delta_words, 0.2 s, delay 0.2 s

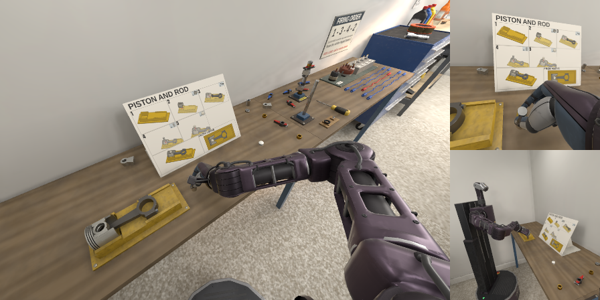R -106 472 305, -56 83 -5, -10 0 100, 7, tips 13 26 105, 13 54 105, 6 38 53, -8 34 48, -18 34 43. Base. Camera 568, 0 72 69, 100 0 0

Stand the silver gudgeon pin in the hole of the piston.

R left 74 up 44 near 41 ccw 12 close 7t501511496i502488496m500500500r499501499l500501500
